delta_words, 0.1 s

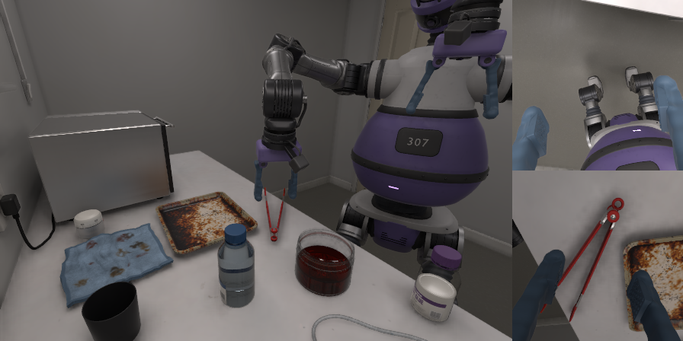R 43 240 501, -2 99 16, -99 0 -12, 62. L 348 52 453, 0 100 0, -85 0 53, 100. Camera 346, 0 35 94, 100 0 0

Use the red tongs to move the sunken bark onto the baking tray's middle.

R down 16 near 2 cw 7 L right 0
